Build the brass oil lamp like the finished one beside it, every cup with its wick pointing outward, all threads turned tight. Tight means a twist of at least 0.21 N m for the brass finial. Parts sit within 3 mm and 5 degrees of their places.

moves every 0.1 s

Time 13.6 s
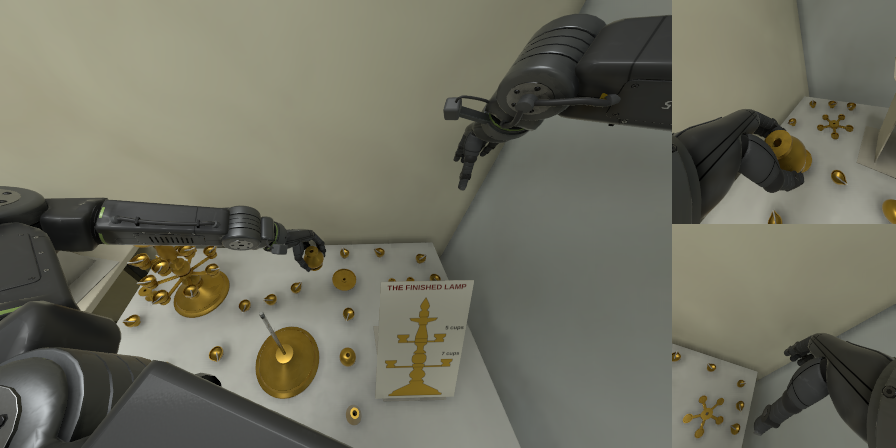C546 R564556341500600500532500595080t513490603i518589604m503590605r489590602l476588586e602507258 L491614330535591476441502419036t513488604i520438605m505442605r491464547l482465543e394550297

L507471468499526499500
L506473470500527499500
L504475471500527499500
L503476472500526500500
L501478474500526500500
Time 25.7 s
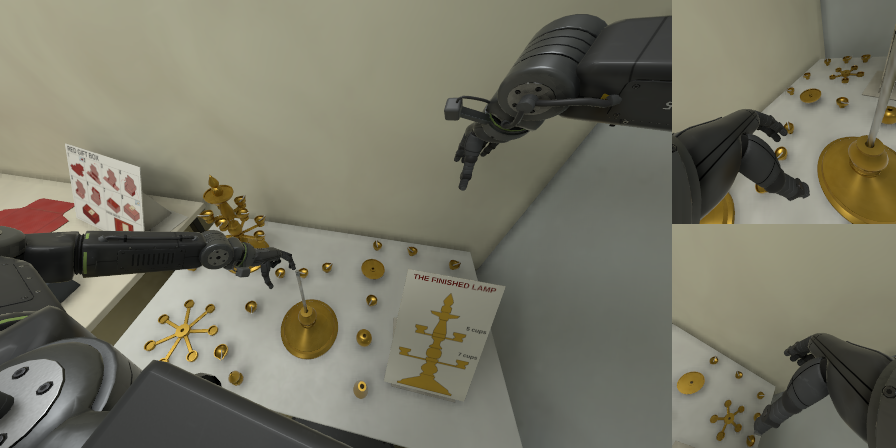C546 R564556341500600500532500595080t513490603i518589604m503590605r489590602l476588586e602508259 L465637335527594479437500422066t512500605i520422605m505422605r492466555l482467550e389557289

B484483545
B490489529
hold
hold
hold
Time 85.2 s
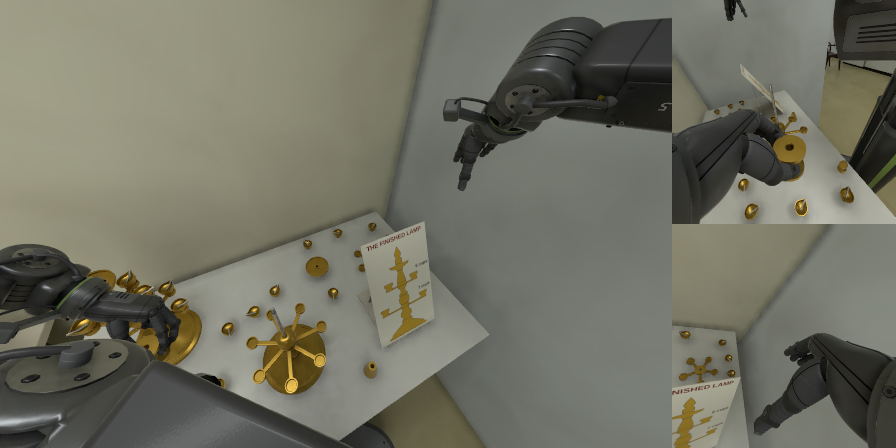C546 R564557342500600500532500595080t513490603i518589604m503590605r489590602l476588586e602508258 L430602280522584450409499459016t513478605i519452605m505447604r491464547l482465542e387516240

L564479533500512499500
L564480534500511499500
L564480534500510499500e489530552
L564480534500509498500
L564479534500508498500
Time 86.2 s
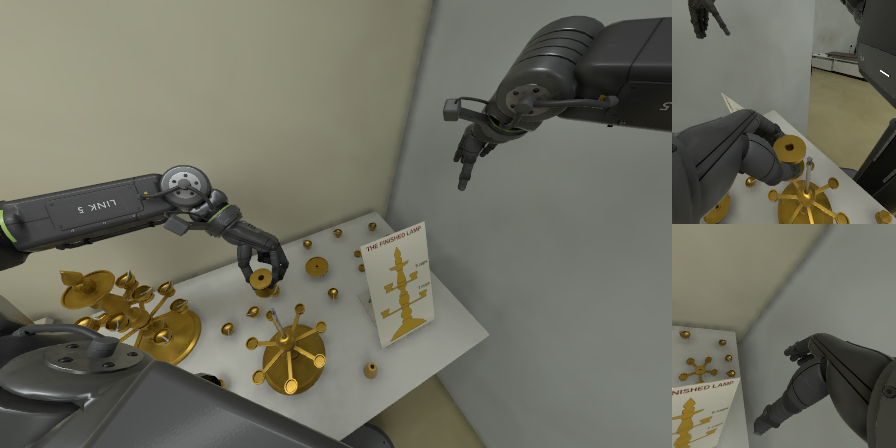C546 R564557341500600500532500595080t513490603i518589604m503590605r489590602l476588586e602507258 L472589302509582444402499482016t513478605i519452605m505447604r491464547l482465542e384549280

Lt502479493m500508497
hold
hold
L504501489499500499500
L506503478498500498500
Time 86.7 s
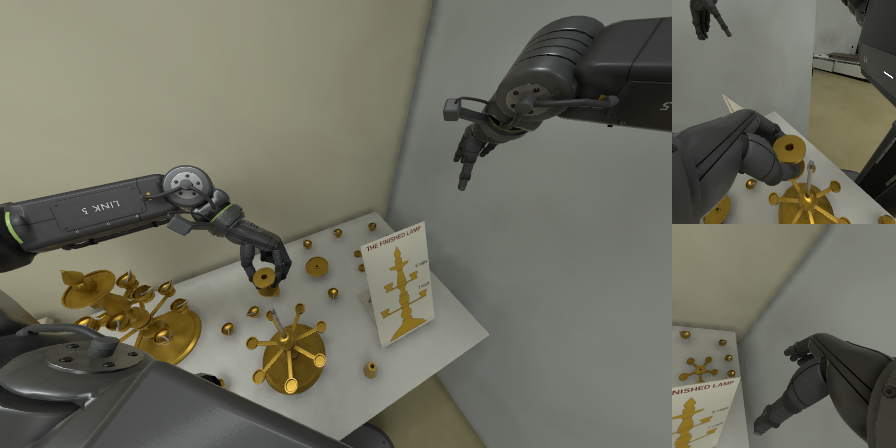C546 R564557341500600500532500595080t513490603i518589604m503590605r489590602l476588586e602507258 L473589301511582444402500481016t513478605i519452605m506447604r491464547l482465542e385551281

L507506473497500498500
L506507476498500498500
L504508485
L502507492
L501506497
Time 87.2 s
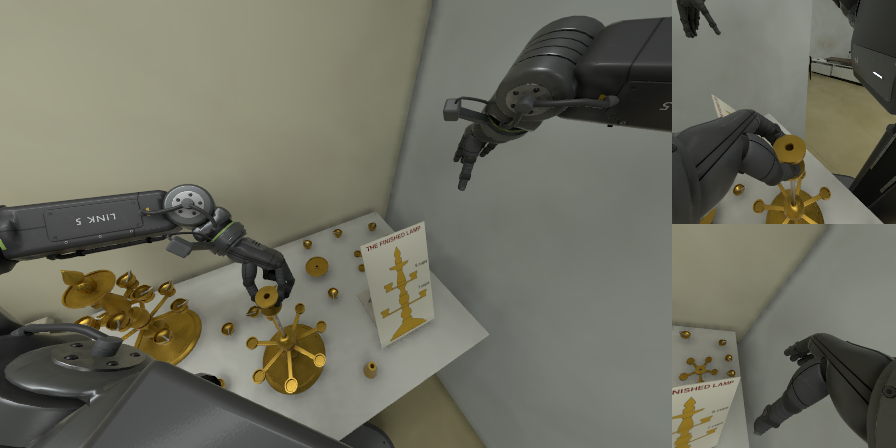C546 R564557341500600500532500595080t513490603i518589604m503590605r489590602l476588586e602508258 L475593294512581442402502482016t513478605i519452605m506447604r491464547l482465542e384547280

L500505498
L500504499
L500504498
hold
hold
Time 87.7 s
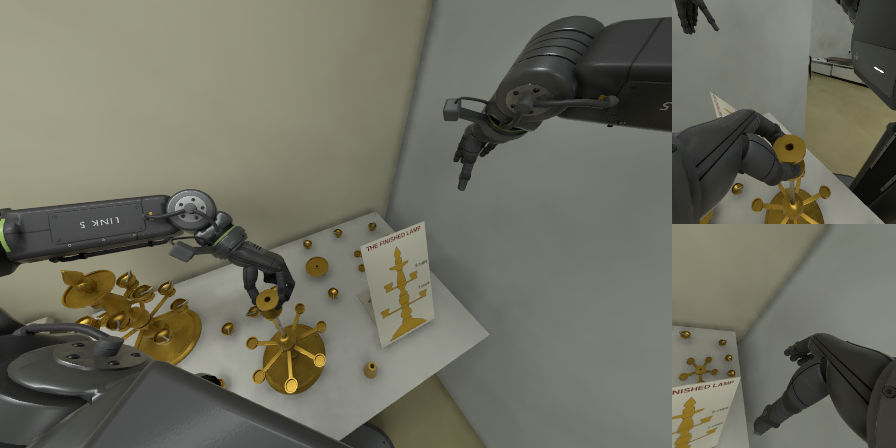C546 R564557341500600500532500595080t513490603i518589604m503590605r489590602l476588586e602508258 L475595294512581442402502482016t513478605i519452605m506447604r491464547l482465542e384548280

hold
hold
L500509499
L500520499
L500534499
L500544499t500480493
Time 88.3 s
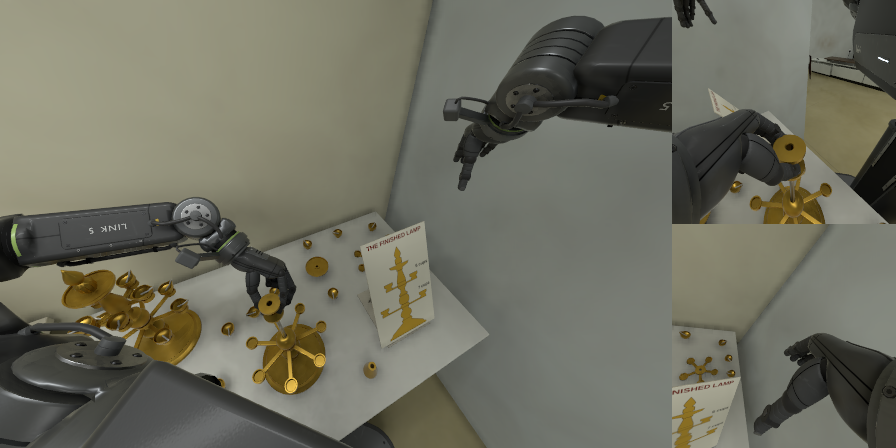C546 R564557341500600500532500595080t513490603i518589604m503590605r489590602l476588586e602508258 L475600294512580442402502482016t513478605i519452605m506447604r491464547l482465542e384550281

L500552499
L500555499
L500554500
L500550500
L500541499
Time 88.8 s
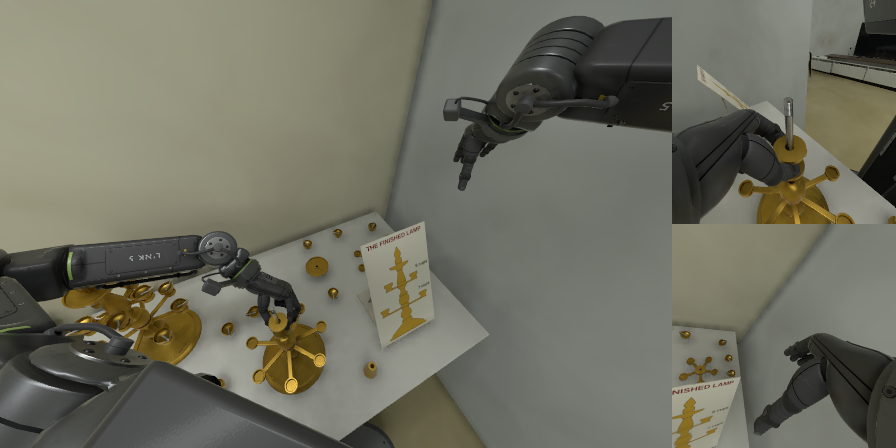C546 R564557341500600500532500595080t513490603i518589604m503590605r489590602l476588586e602508258 L475621294513580441402502482016t513478604i519452605m506447604r491464547l482465542e386563283

L500531499
L500519499
hold
hold
hold
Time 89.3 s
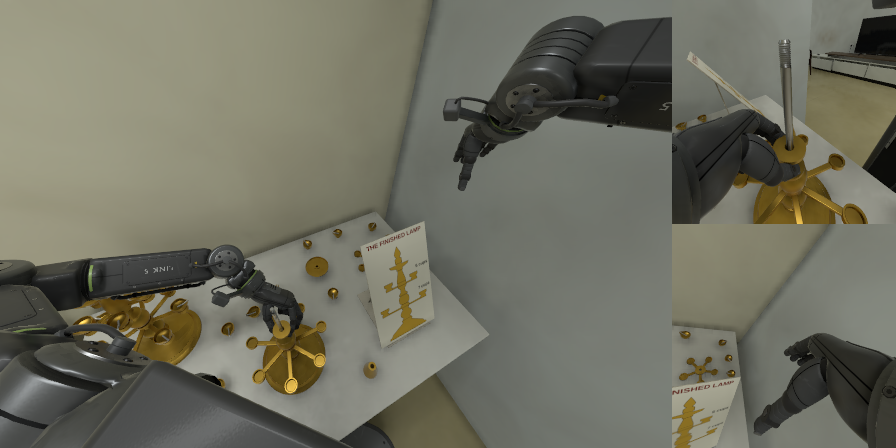C546 R564557341500600500532500595080t513490603i518589604m503590605r489590602l476588586e602508258 L475630294512581442402502482016t513478604i519452605m506447604r491464547l482465542e387568283

L500500500
hold
Lt500489497i500503499m499504499
Lt499500500i500501500m500501500
Lt500501500i500499500m500499500
Lt500501500i500498500m500498500
Lt500501500i500498500m500497500
Lt499502500i500497500m500497500
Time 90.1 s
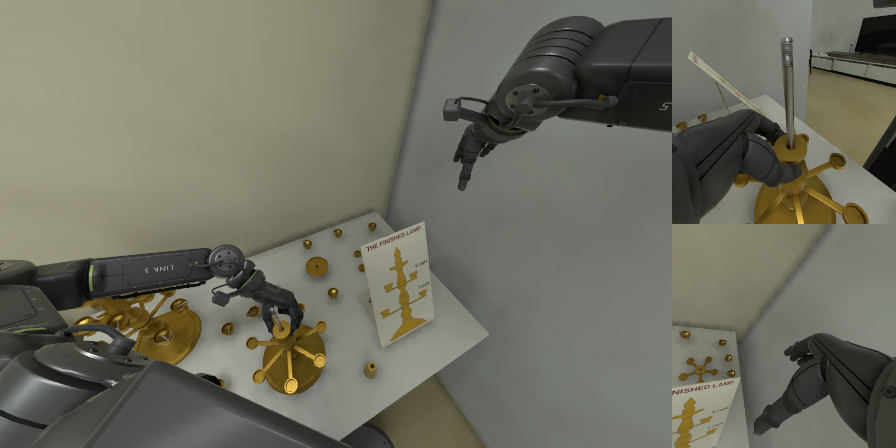C546 R564557341500600500532500595080t513490603i518589604m503590605r489590602l476588586e602508258 L475630294512581442402502482021t513480605i520449605m506445604r491464547l482465542e387569282

Lt499508500i500488500m500491501r500500501l500502502
Lt499512500i500483500m500485502r500502505l500502505
Li500484500r500501504l500501503
Ll500499504
Lr500500502l501500503
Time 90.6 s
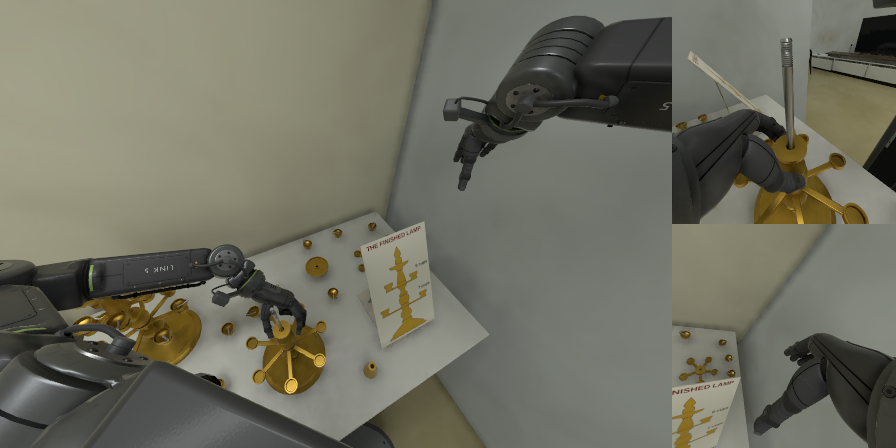C546 R564557341500600500532500595080t513490603i518589604m503590605r489590602l476588586e602508258 L475630294512581442402502482049t512492605i520430606m506429606r491465551l481466547e387569283

Ll501501503
Lm499500500r500500502l501501502
Lr500500502
Ll500500501
hold
Lr500500501
L500498500
L499496504
L498492509
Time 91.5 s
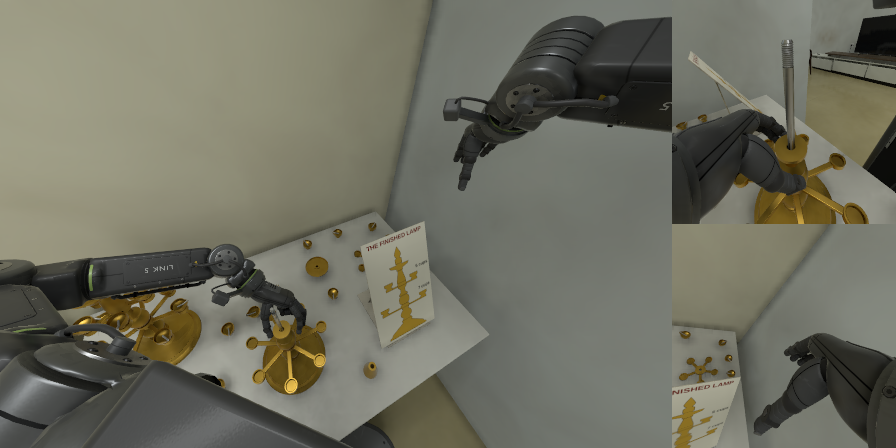C546 R564557341500600500532500595080t513490603i518589604m503590605r489590602l476588586e602508258 L475630295512581442402502482050t512493605i520430606m505429606r491466555l482467550e387568283

L497488516500498500500
L494486524500496499500
L492487527500491497500
L491490526501485495500
L492493523501481494500
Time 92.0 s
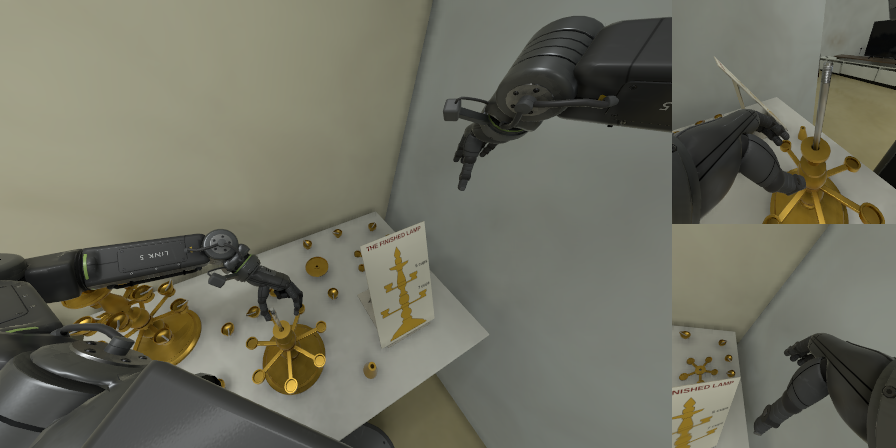C546 R564557341500600500532500595080t513490603i518589604m503590605r489590602l476588586e602508258 L473625304519580443404504474050t512493605i520430606m505429606r491466555l482467550e387565283

L492496520502478494500
L492497520502477494500
L492498521503476494500
L493499522503476494500
L493500522503476494500
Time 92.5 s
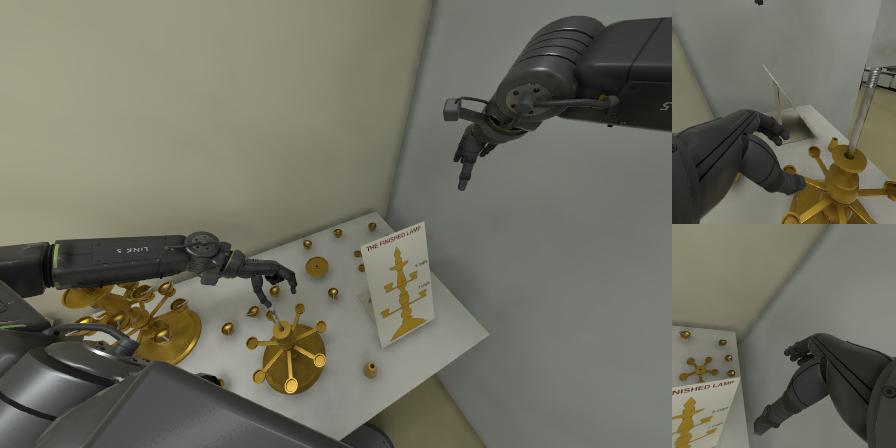C546 R564557341500600500532500595080t513490603i518589604m503590605r489590602l476588586e602508258 L471624313542579455417514445050t512493605i520430606m505429606r491466555l482467550e384555280

L493502523503476494500
L493503525504476495500
L495504528504476496500
L496506530504475497500
L499510535504475498500
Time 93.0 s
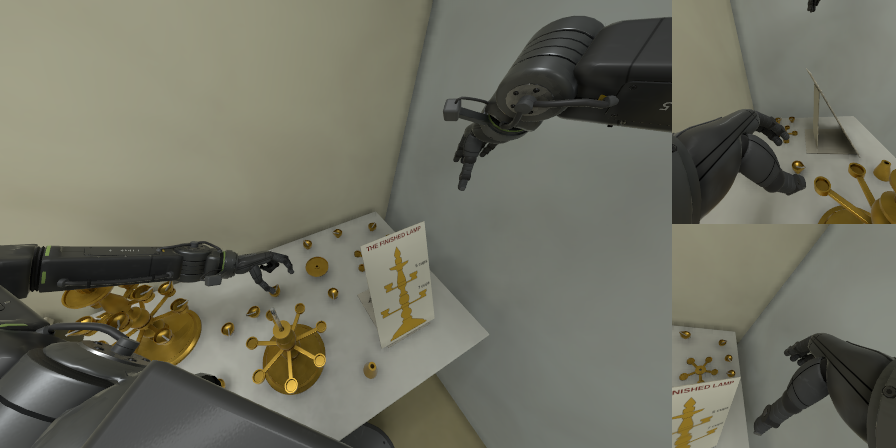C546 R564557341500600500532500595080t513490603i518589604m503590605r489590602l476588586e602508258 L469625325560576476441522422050t512493605i520430606m505429606r491466555l482467550e384553280

L504516541504475499500
L512525543502479502500
L522534542500483504500
L532541536498489507500e524570513
L540546527496496509500e532566520
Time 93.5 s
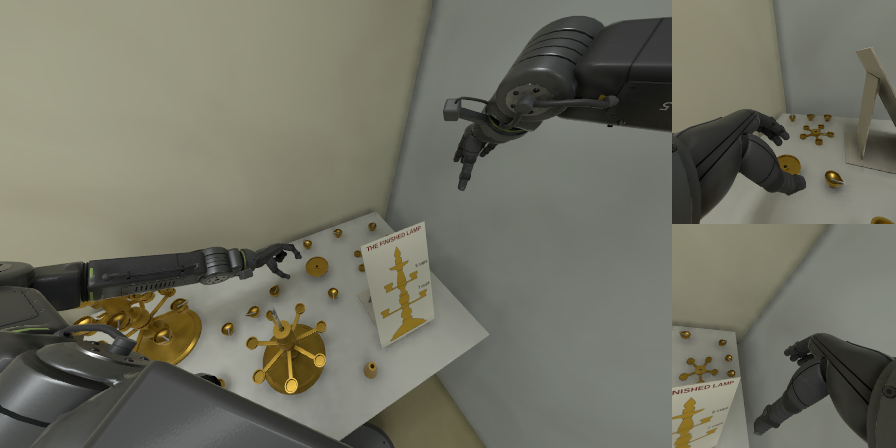C546 R564557341500600500532500595080t513490603i518589604m503590605r489590602l476588586e602508258 L474636342562578494463522410050t512493605i520430606m505429606r491466555l482467550e388571282

L545549515493502511500
L548551505491508513500
L544550497491511513500
L536546493492513513500
L525535493494511510500
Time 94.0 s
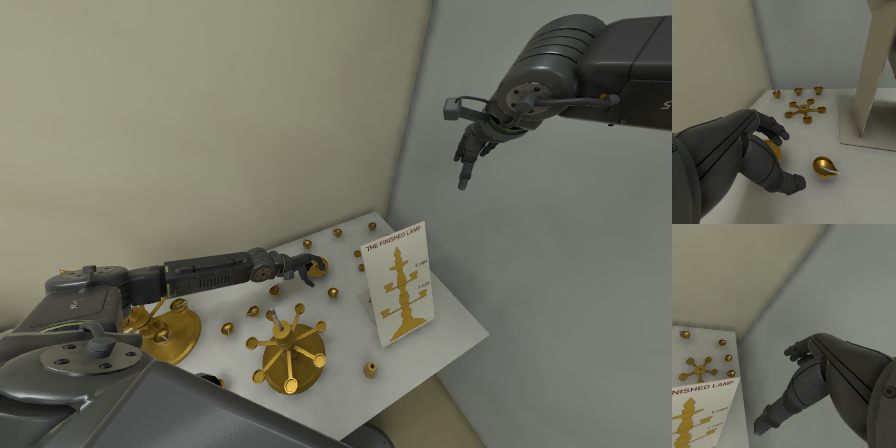C546 R564556341500600500532500595080t513490603i518589604m503590605r489590602l476588586e602507258 L490656344547586480453505412050t512493605i520430606m505429606r491466555l482467550e403588294

L514521495
hold
L502502498
hold
hold
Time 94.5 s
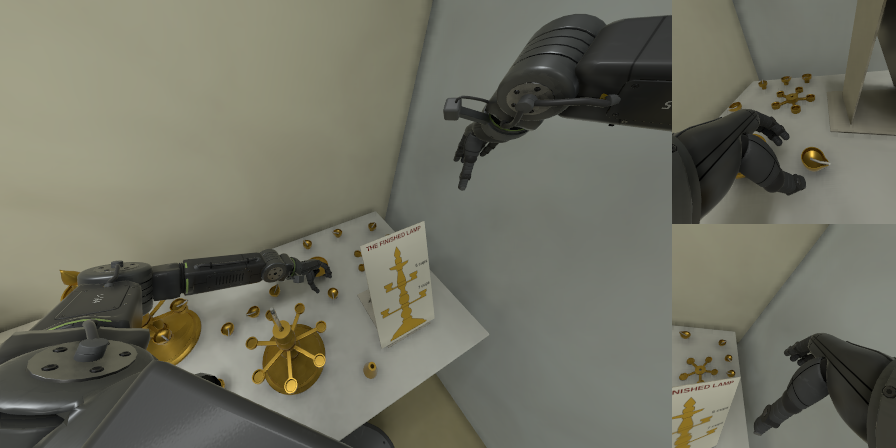C546 R563556341500600500532500595080t513490603i518589604m503590605r489590602l476588586e602507258 L493662343541587475448500415050t512493605i520430606m505429606r491466555l482467550e408590297

hold
hold
L501499500
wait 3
L510508495500501500500
L519518491
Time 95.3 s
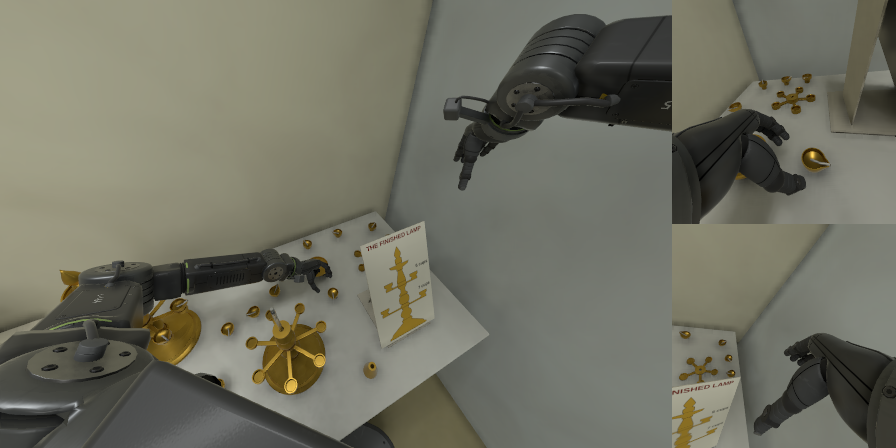C546 R563556341500600500532500595080t513490603i518589604m503590605r489590602l476588586e602507258 L494662343541588475448500415050t512493605i520430606m505429606r491466555l482467550e408590297

L524525488
L521526489500501500500
L514519491
L507510495
hold
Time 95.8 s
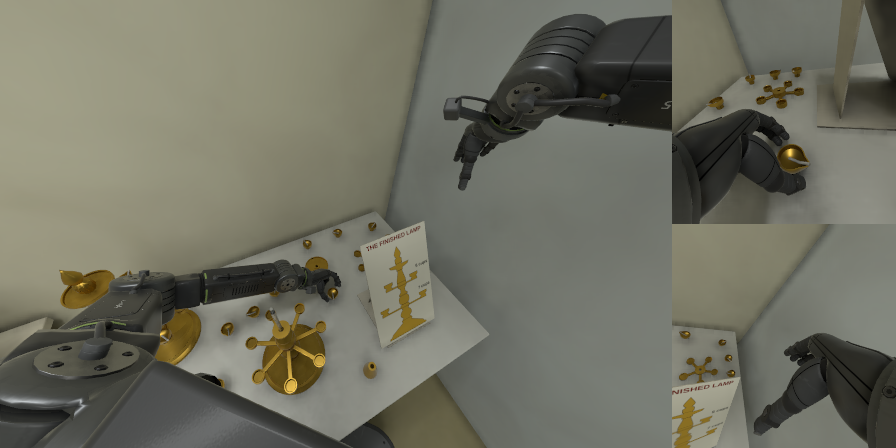C546 R563556341500600500532500595080t513490603i518589604m503590605r489590602l476588586e602507258 L501671339541587474446500416050t512493605i520430606m505429606r491466555l482467550e414597296

hold
hold
Lt500498500i500502500m500503500
Lt500496500i500505500m500505500
Lm500505500
Lt500496500i500505500m500505500
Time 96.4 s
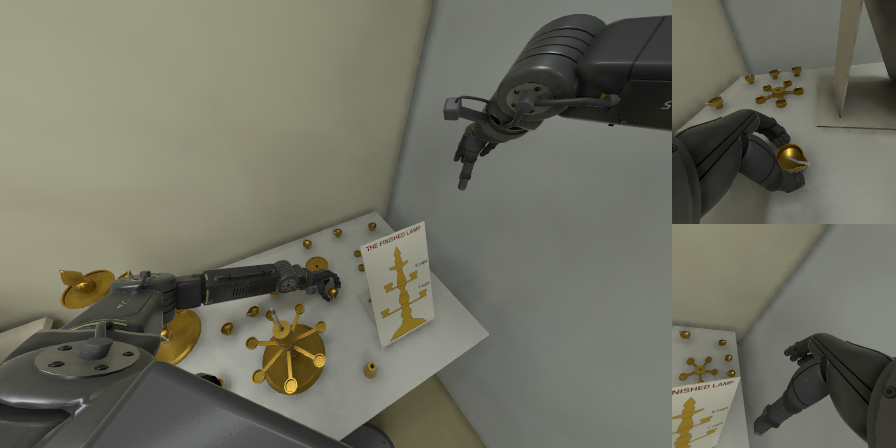C546 R563556341500600500532500595080t513490603i518589604m503590605r489590602l476588586e602507258 L501671339541587474446500416043t512489605i520434606m505434606r491466555l482467550e415598296

Lt500496500i500505500m500506500
Lt500496500i500505500m500506500
Lt500496500i500506500m500506500
Lt500495500i500506500m500506500
Lt500500499i500506500m500504500
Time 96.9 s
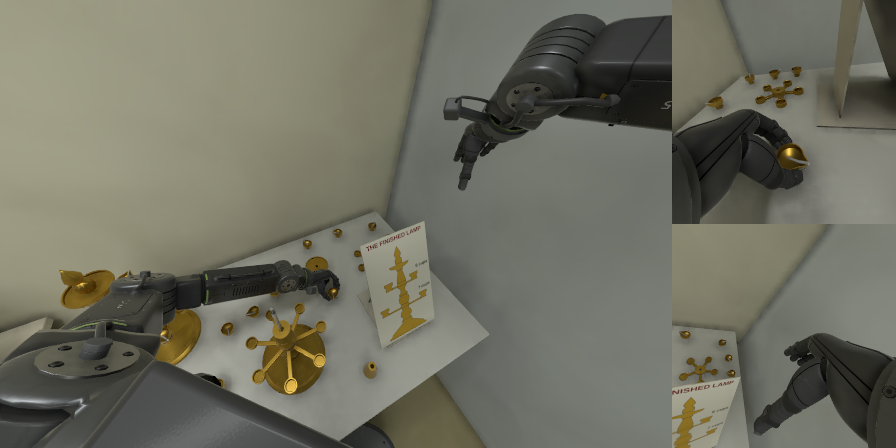C546 R563556341500600500532500595080t513490603i518589604m503590605r489590602l476588586e602507258 L501671339541587474446500416032t512486605i520441606m505442606r491466555l482467550e415598296

Lt501496499i500502499m500502499
Lt501490498i500503499m500503498r500500499l501500498
Lt501484498i499504499m500504498r500500498
L500498499t501486498i499505499m500505498
L500493499t501486498i499507498m500506498r500500498l501500498
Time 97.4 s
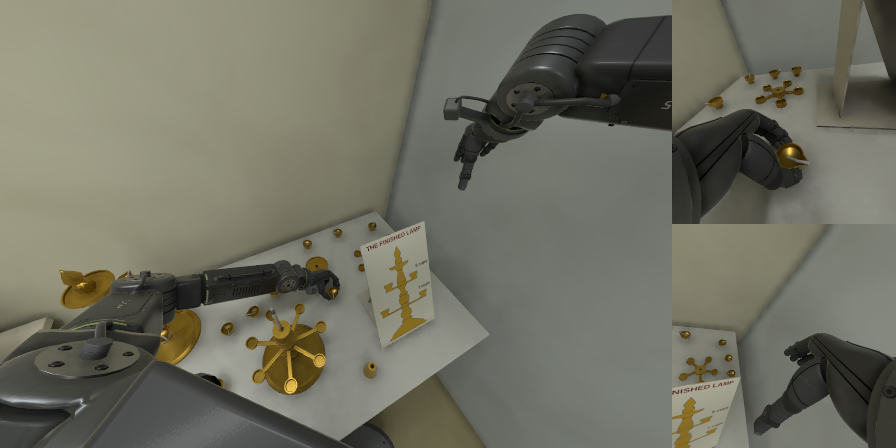C546 R563556341500600500532500595080t513490603i518589604m503590605r489590602l476588586e602507258 L501671339541587474446500416030t512484604i520441606m505442605r491466553l482467548e415598296

L501486499t501487498m500507498r500500498
L503474498499503501500r500500498l500500498
L507463498498506502500
L510453498496512504500m500505498r500500498l500500498
L513448496495517506500
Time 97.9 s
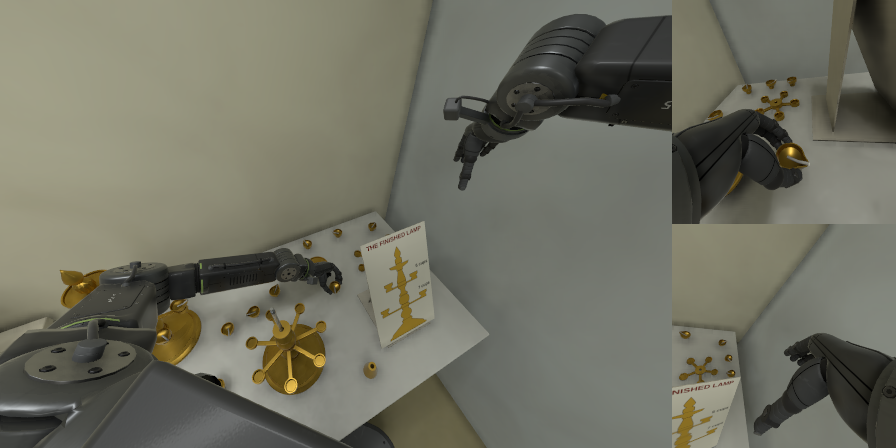C546 R564556341500600500532500595080t513490603i518589604m503590605r489590602l476588586e602507258 L503659339536588469440496420029t512484605i520442605m505443605r492466551l482467546e413593299

L512444494494521507500
L511440492494523508500r500499498l500499498
L507436491494524508500
L503433489495524507500
L497432486495523506500e503470517
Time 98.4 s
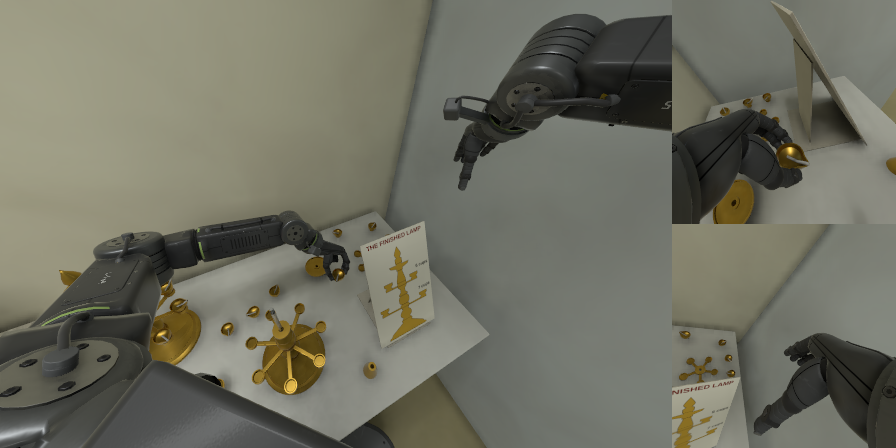C546 R563556341500600500532500595080t513490603i518589604m503590605r489590602l476588586e602507258 L505635335515588455420484442029t512484605i520441605m505443605r492465548l482466543e414582307

L491431484496522506500r500499499l500499499
L483432482497521505500
L476435480498519504500
L469439477499516502500
L462444475499514501500
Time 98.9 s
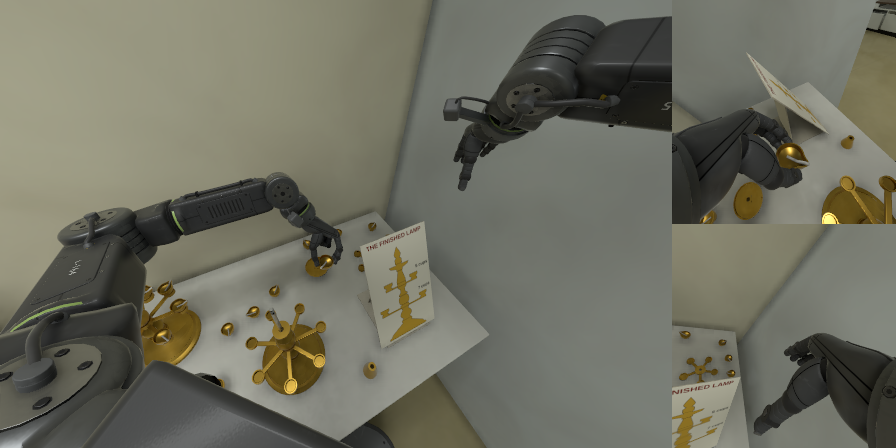C546 R563557341500600500532500595080t513490603i518589604m503590605r489590602l476588586e602507258 L496610328498587451409478465029t512484605i520441605m505443605r492464548l482465543e410571309

L456450472499513500500
L451456471499511498500
L446465468499509497500
L443474465499508496500
L442485462500506496500
